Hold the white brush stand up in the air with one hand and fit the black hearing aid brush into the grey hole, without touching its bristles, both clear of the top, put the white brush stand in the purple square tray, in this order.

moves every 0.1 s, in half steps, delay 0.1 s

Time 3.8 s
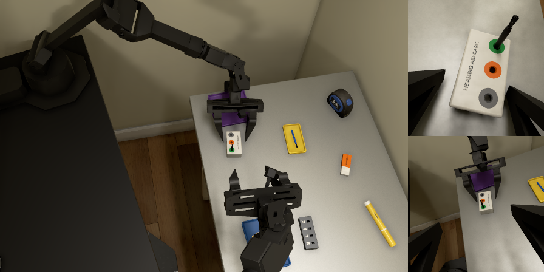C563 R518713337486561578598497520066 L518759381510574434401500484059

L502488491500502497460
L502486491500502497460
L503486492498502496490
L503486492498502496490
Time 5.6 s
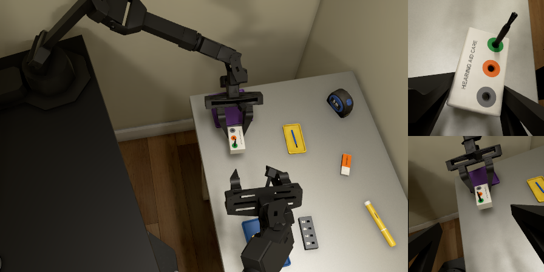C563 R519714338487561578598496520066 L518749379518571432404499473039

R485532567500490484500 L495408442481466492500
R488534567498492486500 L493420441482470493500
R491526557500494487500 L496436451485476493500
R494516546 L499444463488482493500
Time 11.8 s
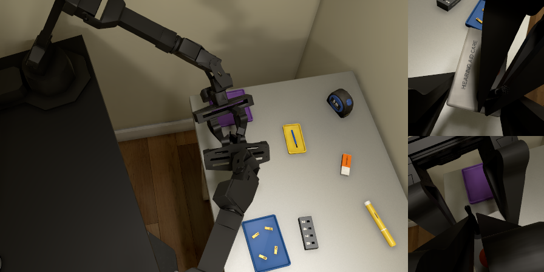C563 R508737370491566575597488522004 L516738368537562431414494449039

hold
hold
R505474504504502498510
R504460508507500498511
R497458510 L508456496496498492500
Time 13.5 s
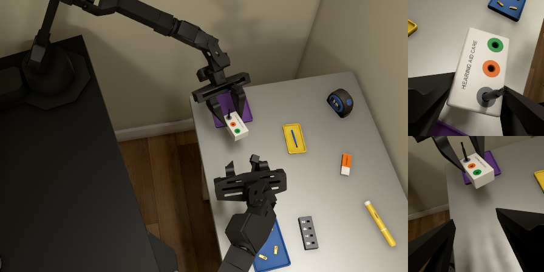C563 R515725347491568573597489521040 L516739388539568438419494442039

L498526621512486502500
L501534601509486502500
R504462498 L503540577509488502500
L502540545506490502500
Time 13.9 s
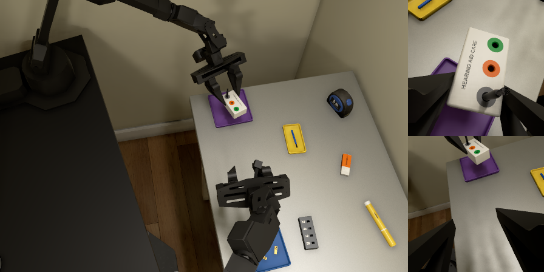C563 R516723344491568572597489522040 L515744407542572445423496436039

L501528524504494501500
L503514512
hold
hold
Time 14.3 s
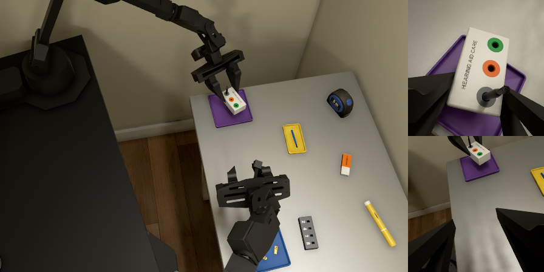C563 R516723344491568572597490522040 L515751412543575449426496433039

hold
L503504505
L502518504501498498500
L502532504
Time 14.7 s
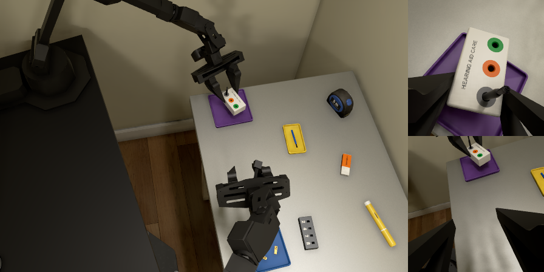C563 R516723343491568572597490522040 L515752412543575449426496433039

L502536504
L502528504501498498500
L503518502
L505506504
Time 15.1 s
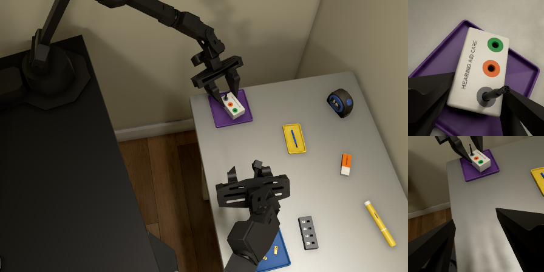C563 R516723343491568572597490522040 L514758412542575450426496433039

hold
hold
L503498502501500498521
hold
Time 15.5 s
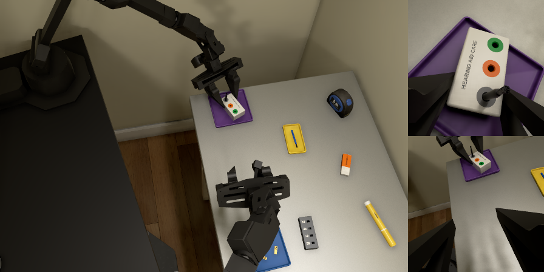C563 R516723343491568572597490522040 L514759412543575450427497432039

hold
hold
L502488504
L501456508499500494500
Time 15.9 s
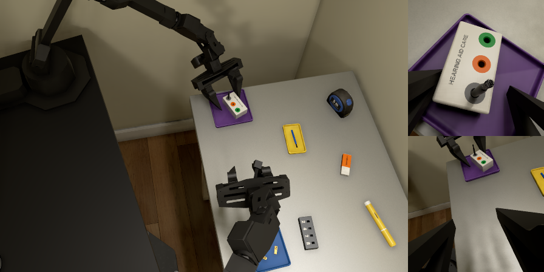C563 R516723343491568572597490522040 L514760413542576450427497432060

L495420516498498493503
L488382531496498489500
L482356545494498485504
L475354554491500483500
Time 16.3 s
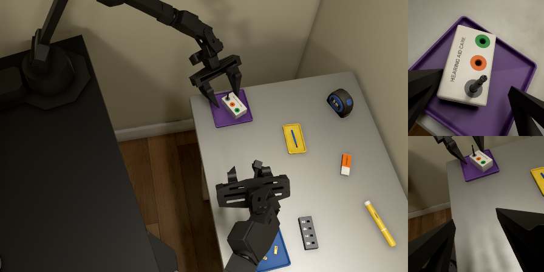C563 R516723343491568572597490522040 L513755414542575449426496433063

L472362554488500483500
L475384544488500483500
L482406532490500484500
L491434518
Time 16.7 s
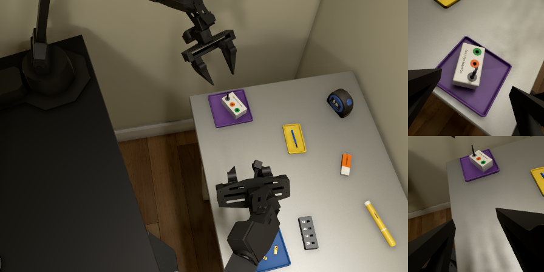C563 R516723343491568572597490522040 L508737421546570445426496433065

L495454509
hold
hold
hold
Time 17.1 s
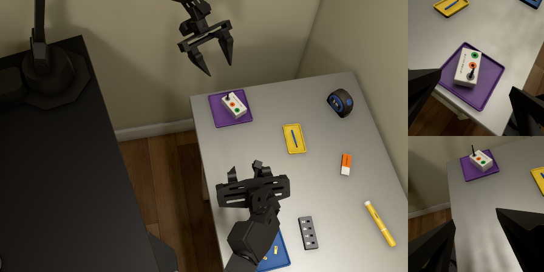C563 R516723343491568572597490522040 L507733423548567443426496433065

hold
hold
hold
hold
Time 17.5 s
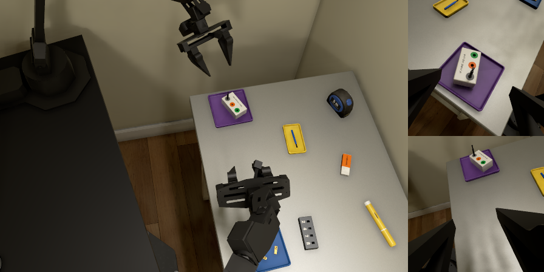C563 R516723343491568572597490522040 L507733423548567443426496433065

hold
hold
hold
hold
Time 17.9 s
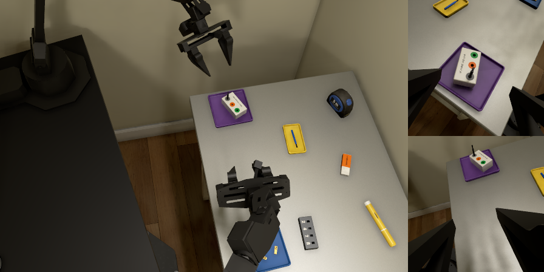C563 R516723343491568572597490522040 L506733423548567443426496433065

hold
hold
hold
hold
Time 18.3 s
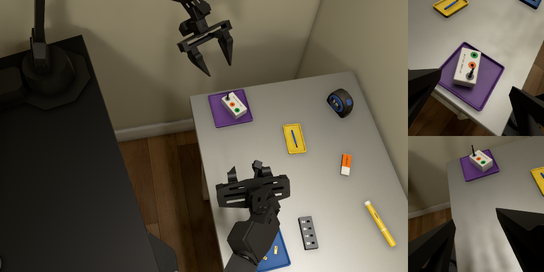C563 R516723343491568572597490522040 L506733423548567443426496433065

hold
hold
hold
hold
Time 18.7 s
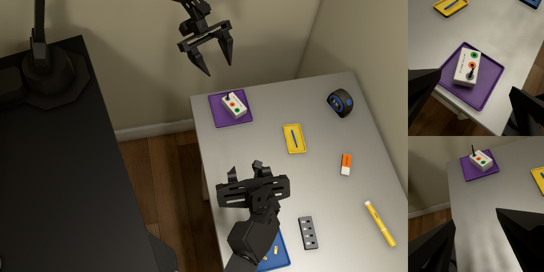C563 R516723343491568572597490522040 L506733423548567443426496433065

done
